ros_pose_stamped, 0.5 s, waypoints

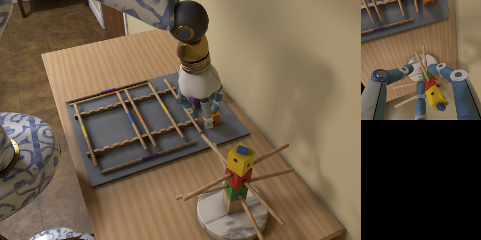R 568 -171 253, 20 1 -98, 70 -70 13, 33, tips 0 -24 147, 21 12 147, -22 13 147. Base. Camera 272 -706 807, 29 67 -68, 92 -40 0
pose: {position: {x: 0.5682, y: -0.1709, z: 0.2528}, orientation: {x: 0.917, y: 0.386, z: 0.092, w: 0.034}}
gripper: {position: 0.0334}
thumb: {thumb_x: 0.0000, thumb_y: -0.0243, thumb_z: 0.1469}
index: {index_x: 0.0214, index_y: 0.0124, index_z: 0.1472}
middle: {middle_x: -0.0217, middle_y: 0.0127, middle_z: 0.1470}
base: {forward: 0.0000, left: 0.0000, turn_left: 0.000}

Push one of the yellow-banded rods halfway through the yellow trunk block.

pose: {position: {x: 0.5568, y: -0.0406, z: 0.1921}, orientation: {x: 0.837, y: 0.545, z: 0.044, w: 0.025}}
gripper: {position: 0.0147}
thumb: {thumb_x: 0.0000, thumb_y: -0.0157, thumb_z: 0.1441}
index: {index_x: 0.0106, index_y: 0.0060, index_z: 0.1427}
middle: {middle_x: -0.0110, middle_y: 0.0063, middle_z: 0.1426}
base: {forward: 0.0001, left: -0.0002, turn_left: 0.000}
